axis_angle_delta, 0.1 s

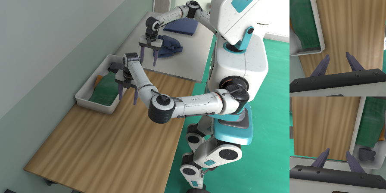R 499 -175 953, 5 0 -100, 100 -6 5, 70. L 520 167 950, 9 -1 -100, -99 6 -9, 70. Base. Camera 242 941 1788, 17 -69 -70, -96 -26 3

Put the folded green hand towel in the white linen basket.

right position: -4.6 -1.5 0.5; rotation: -0.11 0.99 0.00 2.5
left position: -4.4 1.8 0.7; rotation: 0.10 0.99 0.00 3.8
base: 0.0 0.0 0.0
